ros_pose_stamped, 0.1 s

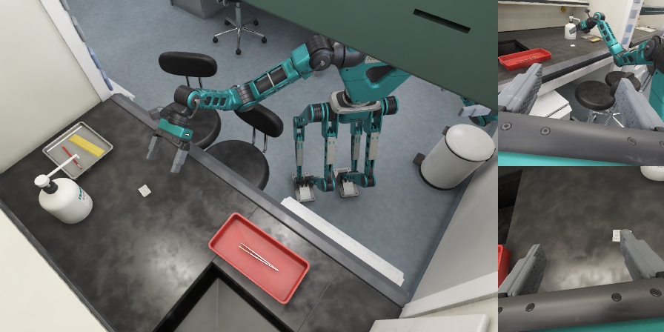R 364 -760 140, 67 -47 -58, -64 -76 -13, 94. L 347 88 276, -2 -100 -7, -100 2 -9, 94. Camera 896 -533 926, -53 3 -85, 11 99 -3
right_pose: {position: {x: 0.3638, y: -0.7601, z: 0.1397}, orientation: {x: 0.823, y: -0.332, z: 0.449, w: 0.102}}
right_gripper: {position: 0.0940}
left_pose: {position: {x: 0.3472, y: 0.0876, z: 0.2763}, orientation: {x: 0.490, y: -0.543, z: 0.498, w: 0.466}}
left_gripper: {position: 0.0940}

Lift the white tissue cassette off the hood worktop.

right_pose: {position: {x: 0.3657, y: -0.8031, z: 0.1130}, orientation: {x: 0.817, y: -0.367, z: 0.421, w: 0.142}}
left_pose: {position: {x: 0.3472, y: 0.0875, z: 0.2762}, orientation: {x: 0.490, y: -0.543, z: 0.498, w: 0.466}}
